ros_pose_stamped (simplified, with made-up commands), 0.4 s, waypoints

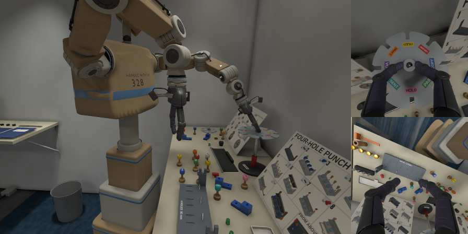R 345 -251 1089, 1 0 -100, -57 82 0, 40, tips 0 -29 146, 0 28 147. L 636 171 1007, 55 0 -83, 1 -100 0, 20, tips 0 18 146, 0 -18 147. Base. Camera 519 -790 1291, -30 92 -26, 95 32 1
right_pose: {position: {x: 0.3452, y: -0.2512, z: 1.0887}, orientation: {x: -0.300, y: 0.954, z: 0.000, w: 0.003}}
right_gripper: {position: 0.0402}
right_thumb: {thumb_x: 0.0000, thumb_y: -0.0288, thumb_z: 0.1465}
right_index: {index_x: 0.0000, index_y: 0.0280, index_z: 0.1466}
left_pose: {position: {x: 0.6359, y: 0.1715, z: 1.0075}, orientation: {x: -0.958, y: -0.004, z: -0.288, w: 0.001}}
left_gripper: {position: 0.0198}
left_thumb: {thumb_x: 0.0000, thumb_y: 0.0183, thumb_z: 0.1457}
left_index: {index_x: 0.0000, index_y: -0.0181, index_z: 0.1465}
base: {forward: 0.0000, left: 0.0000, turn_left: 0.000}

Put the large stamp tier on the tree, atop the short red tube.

right_pose: {position: {x: 0.3451, y: -0.2512, z: 1.0888}, orientation: {x: -0.300, y: 0.954, z: 0.000, w: 0.003}}
right_gripper: {position: 0.0404}
right_index: {index_x: 0.0000, index_y: 0.0284, index_z: 0.1468}
left_pose: {position: {x: 0.6359, y: 0.1704, z: 0.9948}, orientation: {x: -0.957, y: -0.004, z: -0.289, w: 0.001}}
left_gripper: {position: 0.0054}
left_thumb: {thumb_x: 0.0000, thumb_y: 0.0020, thumb_z: 0.1392}
left_index: {index_x: 0.0000, index_y: 0.0080, index_z: 0.1349}
